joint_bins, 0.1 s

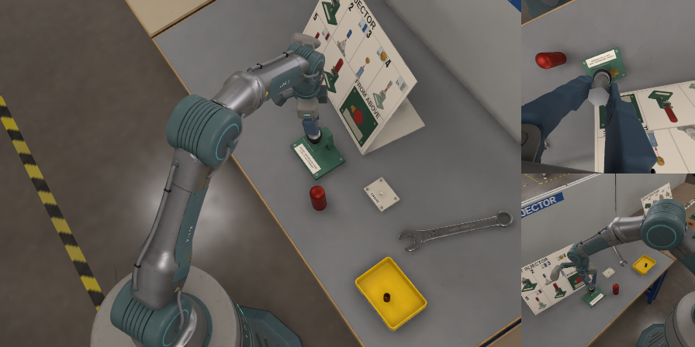R joints -40 44 87 0 50 62, 506 402 184, -1 0 -100, 38 92 0, 26. Torso joints 254. Base. Camera 347 -415 1680, -1 43 -90, 94 -31 -16

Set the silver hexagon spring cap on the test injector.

129 128 128 128 128 170 48 128 128 128 128
